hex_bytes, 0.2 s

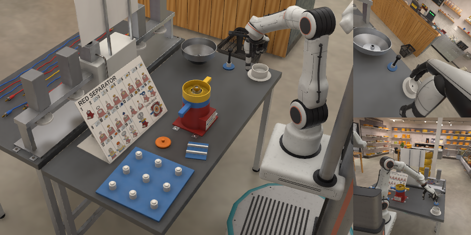R 362 1181 1823, 0 100 -1, 25 1 97, 98, tips 21 7 177, 34 126 178, 9 126 178, -14 57 94, -31 55 85. Base. Camera 2086, 0 65 76, 100 0 0

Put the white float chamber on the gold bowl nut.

70A9DF8DD7F97FCA6D490800800800800800800800800800800800800800800800800800800
